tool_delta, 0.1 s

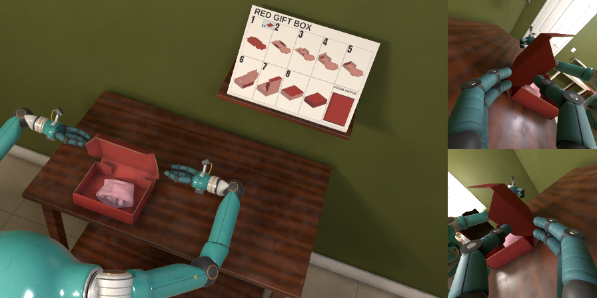R -12 1341 1063, -93 12 35, 36 55 76, 36, tips 0 -27 146, 12 26 146, -12 26 146. L -340 1341 1171, 95 12 -28, -18 -53 -83, 35, tips 0 27 146, 12 -26 147, -12 -25 147. Base. Camera 1455, 10 74 66, 99 -13 0

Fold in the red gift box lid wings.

R503499499499499483501t500500500i500500500m500501500 L503501499501498517501t500500500i500500500m500500500 B500500500
